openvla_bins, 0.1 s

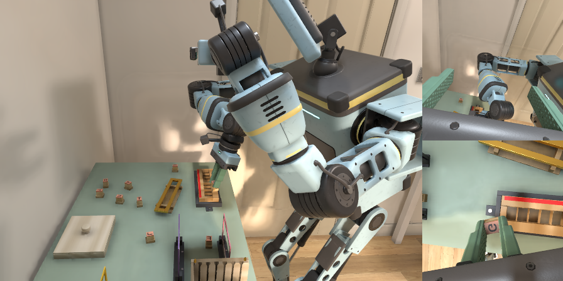R 13 138 1010, -33 90 27, -39 -39 83, 19. L 19 -201 720, -9 -22 97, 100 -2 9, 110. Base. Camera 651, 4 -91 -42

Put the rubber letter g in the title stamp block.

125 119 140 129 104 117 22 128 128 128 128 128 128 255 128 128 128
